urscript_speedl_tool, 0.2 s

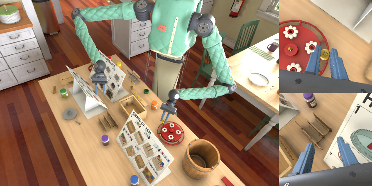R -254 1055 975, 2 74 -67, -100 0 -2, 46. L 237 1151 805, -32 77 -56, -87 0 50, 19. Base. Camera 2053, 4 73 68, 100 -5 0

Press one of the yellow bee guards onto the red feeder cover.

speedl(in_tool([0.000, 0.000, 0.000, 0.00, 0.00, 0.00]), a=5) # right
rq_move(149) # right
speedl(in_tool([0.048, -0.163, 0.086, 0.04, -0.01, -0.06]), a=5) # left
rq_move(255) # left
set_base([0.000, 0.000, 0.00])
